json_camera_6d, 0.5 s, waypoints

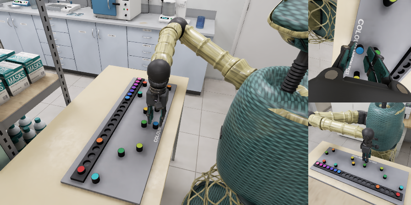R 9 69 839, -4 79 61, -97 -18 18, 36. Camera 1486, 4 -80 -60
{"arm": {"position": [0.009, 0.069, 0.839], "rotation": [-0.250, 0.581, -0.775, -0.968, -0.180, 0.177], "gripper": 0.036}}

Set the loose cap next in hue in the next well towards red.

{"arm": {"position": [0.007, 0.088, 0.852], "rotation": [-0.241, 0.582, -0.777, -0.970, -0.175, 0.170], "gripper": 0.000}}
